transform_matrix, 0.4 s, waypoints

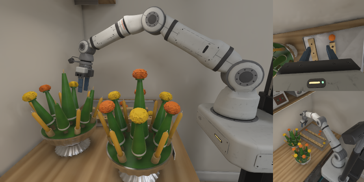R 764 -184 963, 16 11 -98, -7 -99 -12, 54. Base. Camera 441 547 1156, 3 -96 -26, -100 -4 0
matrix: 0.985 -0.066 0.157 0.764 -0.083 -0.991 0.106 -0.184 0.148 -0.118 -0.982 0.963; gripper: 0.054
base: 0.000 0.000 0.000

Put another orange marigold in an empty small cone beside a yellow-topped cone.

matrix: 0.972 -0.162 0.172 0.779 -0.159 -0.987 -0.028 -0.251 0.175 0.000 -0.985 0.862
